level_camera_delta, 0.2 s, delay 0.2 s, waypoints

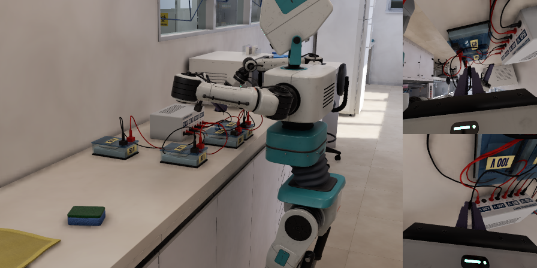R 93 515 2323, -54 84 4, -50 -28 -82, 10. L 95 441 2013, 37 54 76, -89 -1 45, 10. Base. Camera 1538, 0 27 96, 100 -1 0

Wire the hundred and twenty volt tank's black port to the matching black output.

R466509470498484504490 L559496492504514497490 B500500500
